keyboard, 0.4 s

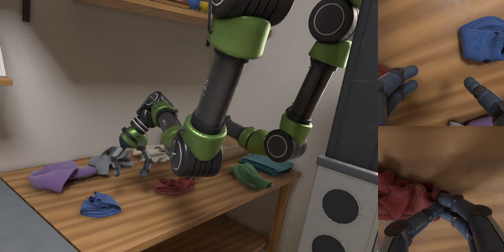R 66 487 1223, 6 100 6, 68 -9 73, 0, tips 0 -5 144, 12 4 147, -12 3 147. L -136 430 1046, 0 100 0, -95 0 -32, 65, tips 0 42 146, 12 -40 147, -12 -41 146. Base. Camera 533, 3 23 97, 99 -13 0

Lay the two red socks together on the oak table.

R> a24 r22 s21 i4 e2 l3
